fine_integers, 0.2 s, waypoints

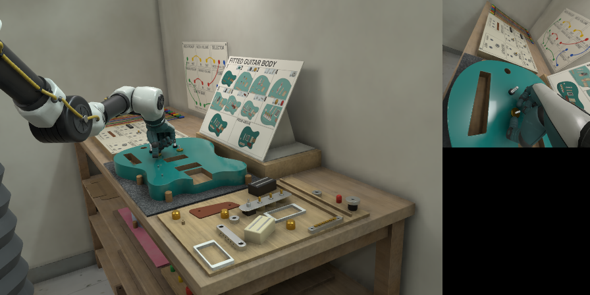R 647 -221 890, 0 0 -100, 98 17 0, 13, tips 18 28 106, 17 67 108, 7 45 75, -10 41 67, -21 40 60. Base. Camera -462 -683 1272, 93 22 -30, 21 -98 -7
64681,-22125,88992,20171,24066,21,1302,1827,2776,10585,1722,6691,10803,673,4465,7533,-971,4126,6748,-2088,4017,6033,0,0,0

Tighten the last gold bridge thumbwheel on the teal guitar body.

64710,-22204,88995,20172,24058,28,1361,1799,2671,10684,1692,6706,10795,672,4465,7505,-973,4128,6672,-2067,4019,6040,0,-12,3
